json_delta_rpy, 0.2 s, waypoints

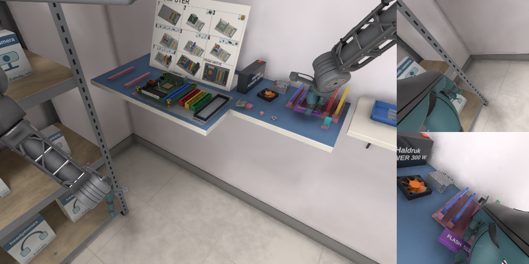R 329 -527 906, 0 0 -100, 95 -32 0, 8, tips 18 30 107, 18 62 108, 7 44 64, -10 42 57. L 75 111 632, -1 0 -100, -88 -48 1, 96, tips 15 12 123, 21 -106 124, 4 -106 125, -13 -107 122. Camera -371 -267 1364, 76 11 -64, 15 -99 0

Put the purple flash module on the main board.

{"right": {"position": {"x": -0.6, "y": -0.3, "z": 1.3}, "rotation": {"roll": 0.1, "pitch": 0.0, "yaw": 0.0}, "grip": 0.00, "thumb": {"thumb_x": -0.5, "thumb_y": 5.8, "thumb_z": -2.8}, "index": {"index_x": 1.2, "index_y": -6.9, "index_z": -3.7}, "middle": {"middle_x": 0.0, "middle_y": 1.0, "middle_z": -1.2}, "ring": {"ring_x": 0.0, "ring_y": 0.8, "ring_z": -0.6}}, "left": {"position": {"x": 0.0, "y": 0.1, "z": 0.0}}}
